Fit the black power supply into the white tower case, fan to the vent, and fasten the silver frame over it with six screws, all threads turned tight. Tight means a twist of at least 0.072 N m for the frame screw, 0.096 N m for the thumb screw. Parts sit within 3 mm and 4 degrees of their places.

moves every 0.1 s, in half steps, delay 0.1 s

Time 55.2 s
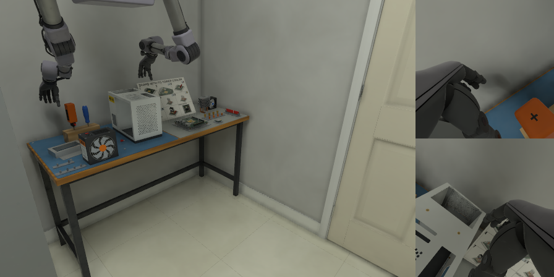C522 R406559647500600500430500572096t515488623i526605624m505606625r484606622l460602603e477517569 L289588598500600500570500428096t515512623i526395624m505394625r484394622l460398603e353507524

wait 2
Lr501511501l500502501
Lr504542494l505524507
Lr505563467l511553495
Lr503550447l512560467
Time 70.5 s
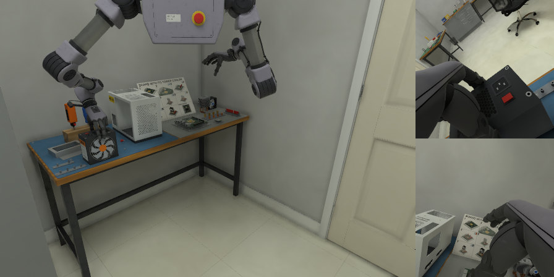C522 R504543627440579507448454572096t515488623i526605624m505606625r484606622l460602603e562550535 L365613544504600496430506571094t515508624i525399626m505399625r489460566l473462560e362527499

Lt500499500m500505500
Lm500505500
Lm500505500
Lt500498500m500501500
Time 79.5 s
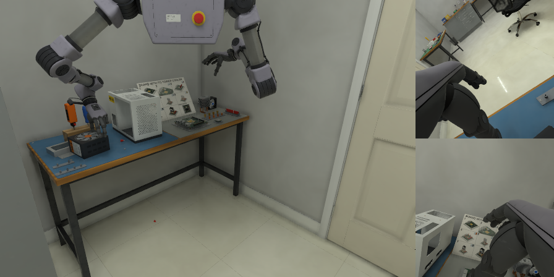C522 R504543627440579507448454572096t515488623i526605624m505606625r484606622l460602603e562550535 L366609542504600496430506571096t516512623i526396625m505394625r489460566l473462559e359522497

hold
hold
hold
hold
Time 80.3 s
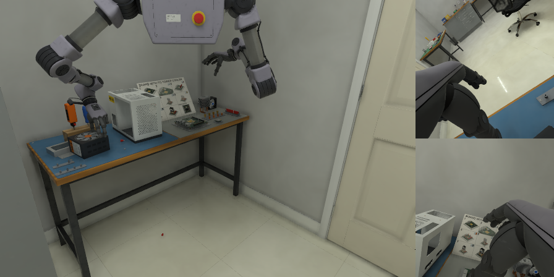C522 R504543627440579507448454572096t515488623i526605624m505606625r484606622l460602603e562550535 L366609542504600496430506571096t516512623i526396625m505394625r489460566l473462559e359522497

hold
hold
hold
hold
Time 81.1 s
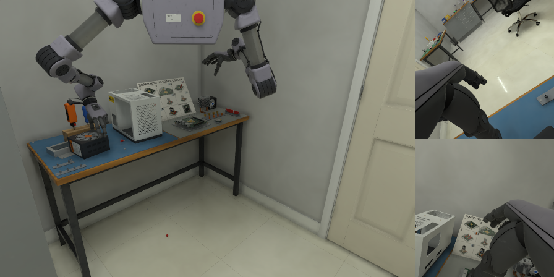C522 R504543627440579507448454572096t515488623i526605624m505606625r484606622l460602603e562550535 L366609542504600496430506571096t516512623i526396625m505394625r489460566l473462559e359522497

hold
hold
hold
L499498502497494505500t499496501i500502500m500502500
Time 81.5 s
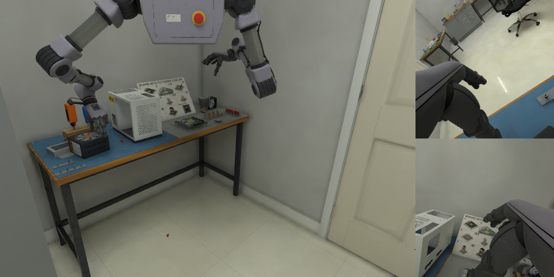C522 R504543627440579507448454572096t515488623i526605624m505606625r484606622l460602603e562550535 L366609542504600496430506571096t516512623i526396625m505394625r489460566l473462559e359522497

L499494504497486511500t499492501i500505500m500505500
L496492507494474522500t500490501i499507500m500508500
L492490510491466529500t500489500i499509499m500510500
L490492515490458534500t500491500i499509499m500511500
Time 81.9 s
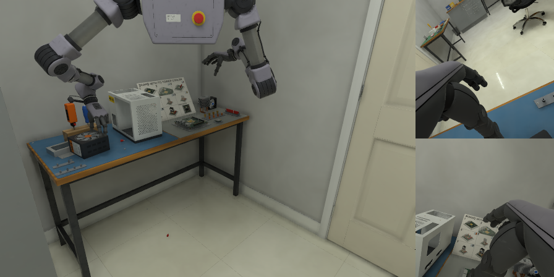C522 R504543627440579507448454572096t515488623i526605624m505606625r484606622l460602603e562550535 L365608544489599489417496555078t515499626i525407625m505404625r489460566l473462559e358521496

L487494520491452536500i499510500m500511500
L483496523491448536500t500497498i500505500m500505500
L481498524491448536500t500497500i500504500m500505500
L481500524493446535500i500501500m500501500
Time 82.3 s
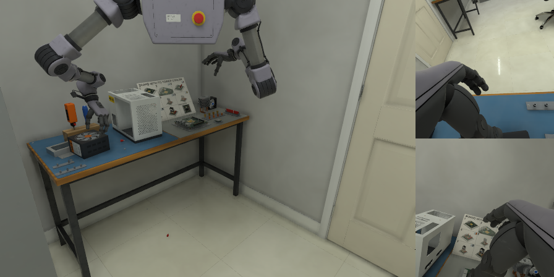C522 R503543627440579507448454572096t515488623i526605624m505606625r484606622l460602603e562550535 L360607548471592475406476523065t515494624i524415625m505412625r489460566l473462559e358521498

L483500523494446533500t500489500i500506500m500506499r500500498l500500499
L481500524496446532500t500499500i500501500m500501500r500501500l500501500
L479502522498446532500t500495500i500502500m500503500
L479502522498444532500t500503500i500497500m500500501r500500501l500500501
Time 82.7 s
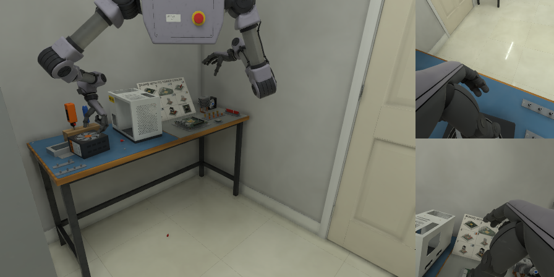C522 R504543627440579507448454572096t515488623i526605624m505606625r484606622l460602603e562550535 L356607552464584461410457492058t515489624i524417625m505415625r489460566l473463559e359523499

L477502523499444529500i500498500
L477504523501444527500
L477504521503442526500
L477504523505442526500
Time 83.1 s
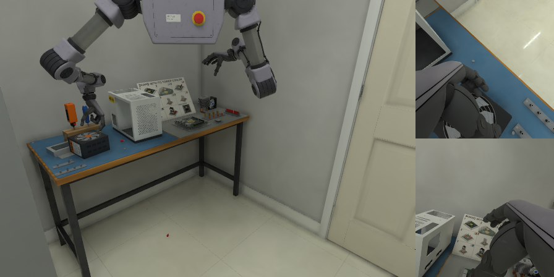C522 R503543627439579507448454572096t515488623i526605624m505606625r484606622l460602603e562550535 L352607555467577446430441459060t515491624i524415625m505415626r489460566l473462560e360525500

L477502523507442525500
L477504523508442523500
L474504519510442522500
L474504519511442520500
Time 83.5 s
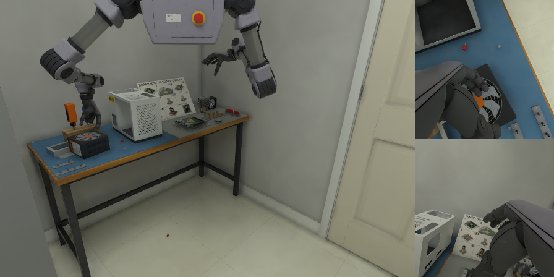C522 R504543627440579507448454572096t515488623i526605624m505606625r484606622l460602603e562550535 L347608560479576438464435433061t515491624i524415625m505415626r489460566l473462560e359524501

L474504519511440520500
L473504522513440517500
L475504521517440516500
L472504520518442514500
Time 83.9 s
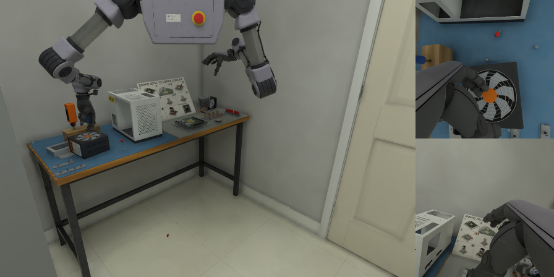C522 R504543627440579507448454572096t515488623i526605624m505606625r484606622l460602603e562550535 L342609564495580440504440420061t515491624i524415625m505415626r489460566l473462560e358523501

L474506517518442514500
L474506517520440511500
L474508517523440510500
L472508518525442508500
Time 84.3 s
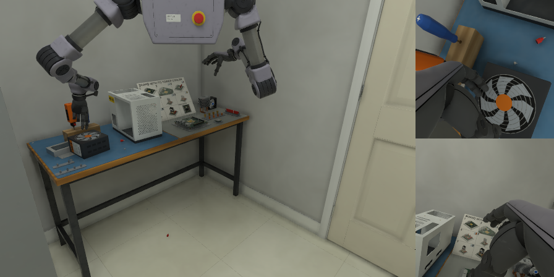C522 R503543627439579507448454572096t515488623i526605624m505606625r484606622l460602603e562550535 L336611569513589456547455424061t515491624i524415625m505415626r489460566l473462560e357521499

L475510515524444506500
L478512512524448504500
L484516508524454504500
L489516505517468502500
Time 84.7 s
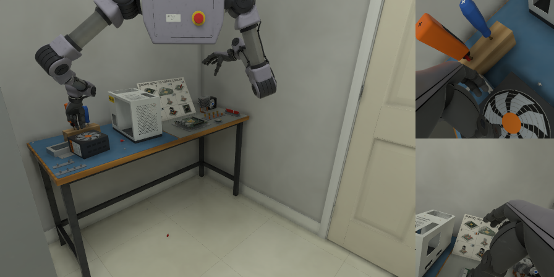C522 R503543627439579507448454572096t515488623i526605624m505606625r484606622l460602603e562550535 L333613572522594475571467438061t515491624i524415625m505415626r489460566l473462560e358522497

L497516503511482501500
L497512503504490501500
L500508500502496501500
hold
